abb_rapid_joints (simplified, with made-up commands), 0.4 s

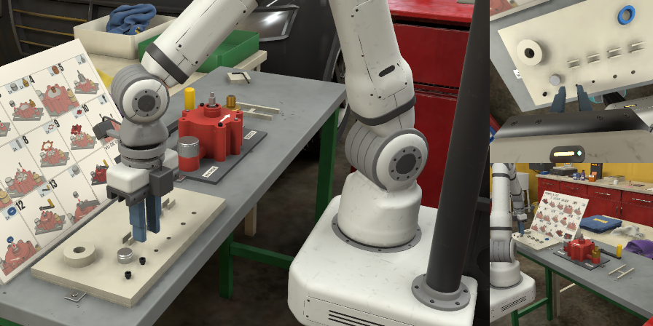R joints -46 14 119 -1 46 56, 363 308 46, 2 0 -100, -17 -99 0, 22. Torso joints 441. Camera -94 989 558, 35 -83 -44, -92 -40 1
MoveAbsJ [-45.7,13.7,119.1,-0.9,46.4,56.0], v10, fine, tool0;
g_MoveTo 21.6;
Set_torso [440.8];

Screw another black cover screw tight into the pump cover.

MoveAbsJ [-48.7,16.3,117.3,-0.2,45.2,56.1], v100, fine, tool0;
